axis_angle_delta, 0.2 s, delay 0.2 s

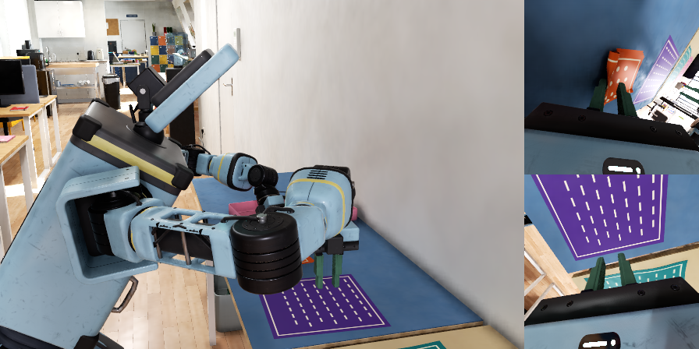R 474 -266 103, -1 -1 -100, 100 -6 -1, 24. L 484 138 26, 8 -66 -75, 9 -74 66, 20. Base. Camera 129 -1171 589, 22 94 -26, 97 -23 -1

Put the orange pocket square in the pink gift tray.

left position: -0.1 0.8 2.6; rotation: 0.99 0.13 0.02 18.7
base: 0.0 0.0 0.0
